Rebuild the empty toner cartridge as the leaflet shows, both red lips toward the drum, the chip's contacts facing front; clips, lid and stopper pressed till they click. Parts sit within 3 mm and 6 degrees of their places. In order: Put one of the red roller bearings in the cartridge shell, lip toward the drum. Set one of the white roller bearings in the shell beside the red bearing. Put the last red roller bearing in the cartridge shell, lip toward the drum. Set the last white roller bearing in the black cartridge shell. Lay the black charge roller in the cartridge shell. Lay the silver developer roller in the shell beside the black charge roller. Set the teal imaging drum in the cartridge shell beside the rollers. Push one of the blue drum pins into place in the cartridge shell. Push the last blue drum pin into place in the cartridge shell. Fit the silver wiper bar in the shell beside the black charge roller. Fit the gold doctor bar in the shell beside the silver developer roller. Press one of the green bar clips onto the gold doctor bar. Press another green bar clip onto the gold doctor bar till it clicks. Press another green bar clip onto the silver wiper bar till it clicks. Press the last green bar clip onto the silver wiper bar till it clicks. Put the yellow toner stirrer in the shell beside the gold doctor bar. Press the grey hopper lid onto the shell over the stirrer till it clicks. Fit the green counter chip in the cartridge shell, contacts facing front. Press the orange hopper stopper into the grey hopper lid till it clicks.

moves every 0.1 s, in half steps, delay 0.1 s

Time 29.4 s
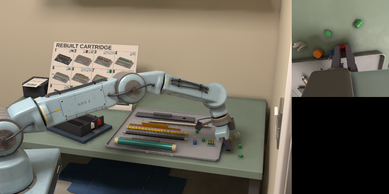C523 R572696580529595493477500403012e483625556

R500500500500500500504
hold
hold
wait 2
R500478500
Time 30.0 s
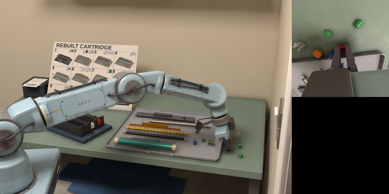C523 R572696580529595493477500403012e483625556

R494456503
R473444511500496500500
R448444523500490502500
R427456533500486502500
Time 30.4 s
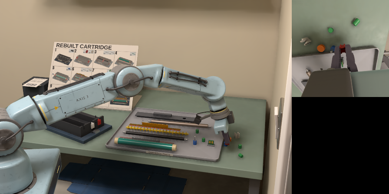C523 R569688581529595493478500402012e480616556

R411474541498482502500
R402488546498482504500
R394490548500480504500
R390492549500480504500
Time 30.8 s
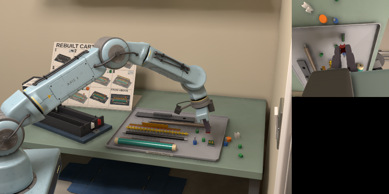C523 R551681589528596496490499400012e469595561

R388494549498480504500
R390496551498478502500
R390496551500478502500
R388496551500478502500
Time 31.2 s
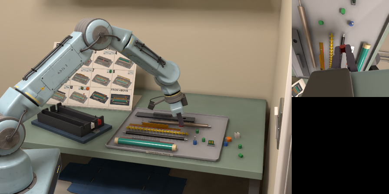C523 R527679600527596501506499400012e455582566

R390496551500478502500
R392494551500480502500
R390494551500480502500
R390494551500478502500
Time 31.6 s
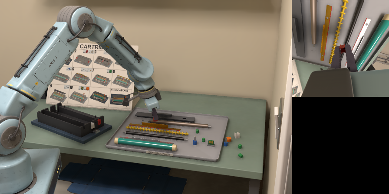C523 R499678613525597506524499403012e439572571

R390494551500478502500
R392494551500480500500
R390496551500480500500
R390494551502478500500
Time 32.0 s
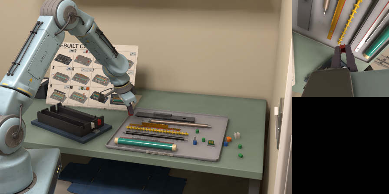C523 R474677624524597510540500408012e425568575

R394494548502478500500
R392496549500480500500
R390494551500480500500
R392494551502478500500
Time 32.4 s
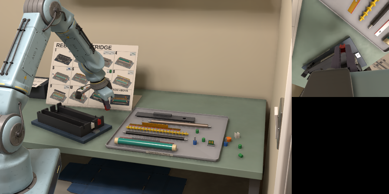C523 R453676634522597514553500415012e415566577

R391494553502478500500
R392494551502480498500
R388494551502478498500
R390496551502478498500
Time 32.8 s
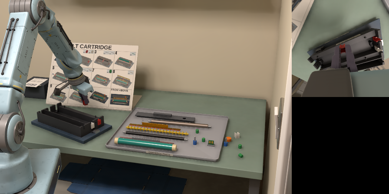C523 R429674645520596518566500425012e402566580

R390498551502480498500
R402504546502482498500
R413510540502482498500
R444520525502488500500
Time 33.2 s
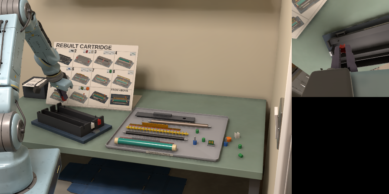C523 R403674657519595523578500437012e387570585

R467526513500494500500
R488520505
R496510502
hold
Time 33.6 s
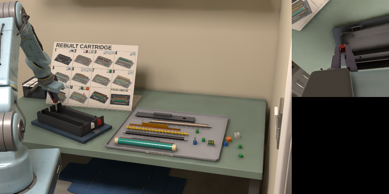C523 R397679659518595524580499441012e385573587

hold
hold
R502500500
R502504502
R502508502
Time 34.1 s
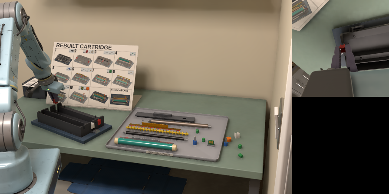C523 R397679660518595524580500440012e385573588

R500508500
R500506498
R502504498
R502506500
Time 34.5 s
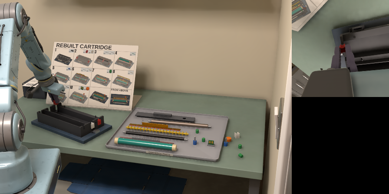C523 R397680659518595524580500440012e385574588

R500506500
R500508500
R500510500500500498500
R500512500
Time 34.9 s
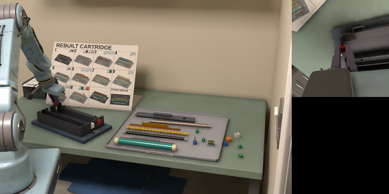C523 R397682659518595524580499440012e385575589

R500510500
R500510500
R500510500
R500510500
